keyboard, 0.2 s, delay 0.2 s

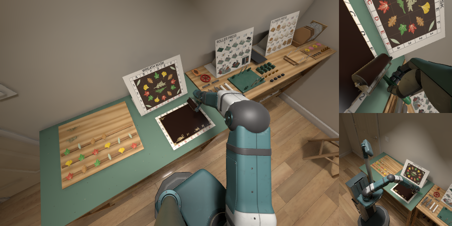R 224 724 540, 40 88 23, -50 0 87, 10, tips 16 33 124, 24 58 125, 8 59 125. Base. Head 58 60. Camera 788, 0 87 50, 100 0 0

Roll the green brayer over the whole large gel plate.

> r10 s4 x10
